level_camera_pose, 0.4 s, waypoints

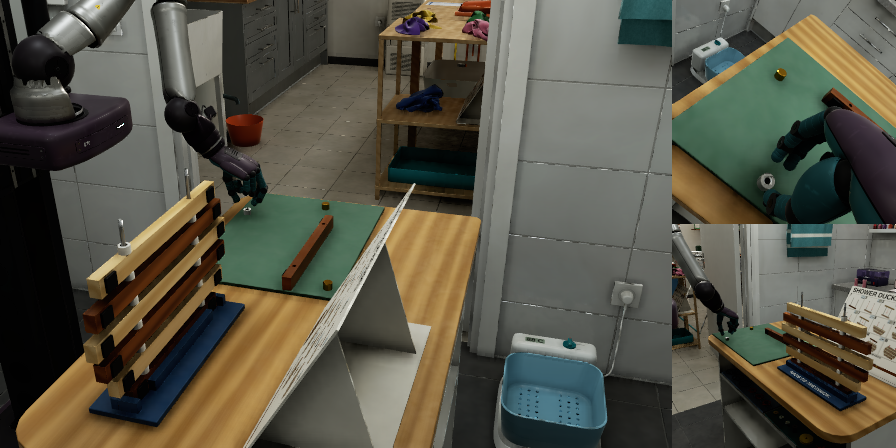R -207 639 1448, 1 99 12, 99 0 -11, 27, tips 15 26 124, 24 68 125, 6 68 126, -10 40 66, -21 39 60. Base. Camera 689, 0 44 90, 100 0 0
R448660612501599512599500489027t500500500i500500500m500500500r500500500l500500500 B500500500

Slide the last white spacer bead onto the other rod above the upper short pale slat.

R449666612501599511599500489027m500501500
